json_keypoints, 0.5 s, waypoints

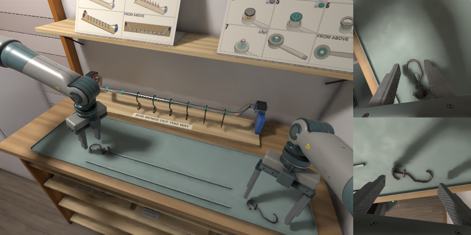R 586 -477 48, -24 5 -97, -20 -98 0, 111. L 539 180 47, 2 24 -97, 100 -10 0, 50. Base. Camera 213 -340 599, 71 33 -63, 45 -89 3
{"right": {"points": [614.7, -482.5, 164.7, 599.5, -412.7, 48.2, 573.1, -540.7, 48.3]}, "left": {"points": [536.1, 151.4, 163.3, 573.5, 176.8, 46.8, 503.8, 183.7, 47.0]}, "base": [0.0, 0.0, 0.000]}

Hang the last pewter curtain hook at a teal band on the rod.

{"right": {"points": [613.7, -480.3, 134.8, 598.5, -410.5, 18.3, 572.2, -538.4, 18.3]}, "left": {"points": [537.4, 152.5, 135.0, 574.8, 177.9, 18.5, 505.1, 184.9, 18.6]}, "base": [0.0, -0.3, 0.000]}
